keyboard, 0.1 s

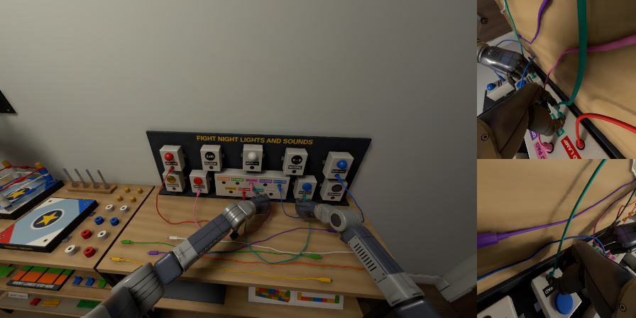R 300 574 535, 27 27 93, -82 57 7, 8, tips 15 31 124, 15 63 125, 7 44 72, -10 40 65, -22 39 59. L 87 574 554, -1 32 95, -96 -27 8, 7, tips 15 -31 124, 15 -64 125, 6 -42 73, -10 -40 65, -21 -39 59. Base. Camera 626, 0 54 84, 100 0 0

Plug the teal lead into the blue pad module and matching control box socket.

R> a1 r1 s1 L> d1 r1 s1 index 0 1 0
